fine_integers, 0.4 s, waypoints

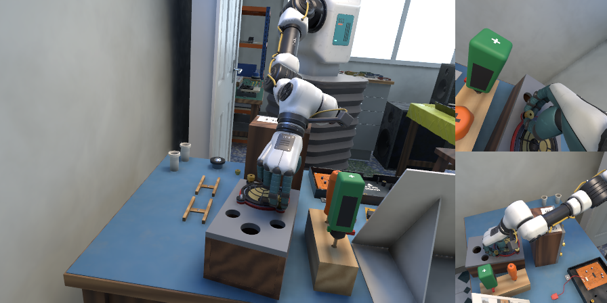R 545 -583 135, 0 1 -100, 62 -79 -1, 8, tips 15 37 123, 24 60 125, 5 60 124, -10 41 60, -21 40 54. Base. Camera 986 -962 456, -82 45 -36, 46 89 7
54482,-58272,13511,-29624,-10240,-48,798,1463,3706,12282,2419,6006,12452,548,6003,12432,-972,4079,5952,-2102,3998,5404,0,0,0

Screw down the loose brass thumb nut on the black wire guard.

54578,-58392,13566,-31128,-4374,-31,0,1855,4900,11883,2263,5478,12278,580,5422,12183,-970,4171,5621,-2082,3968,5339,0,3,0
